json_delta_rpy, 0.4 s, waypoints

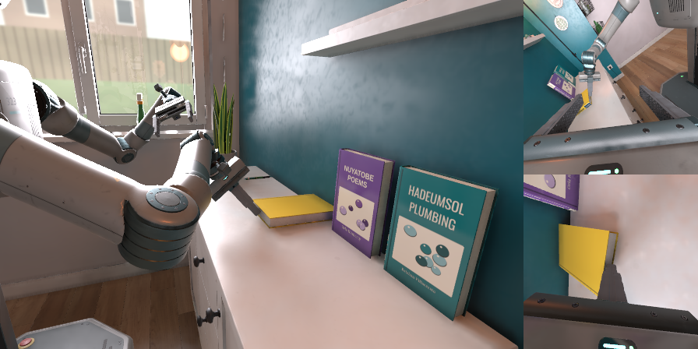R 686 -118 32, 63 0 -78, -78 -1 -63, 0. L 488 264 252, -4 -91 -41, -88 22 -41, 128. Camera 426 -832 361, 35 90 -27, 93 -36 2

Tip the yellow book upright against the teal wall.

{"right": {"position": {"x": 15.7, "y": -1.9, "z": 68.7}, "rotation": {"roll": 0.0, "pitch": 0.7, "yaw": -0.6}}, "left": {"position": {"x": 0.3, "y": 0.0, "z": -0.2}, "rotation": {"roll": 0.1, "pitch": 0.0, "yaw": 0.0}}}
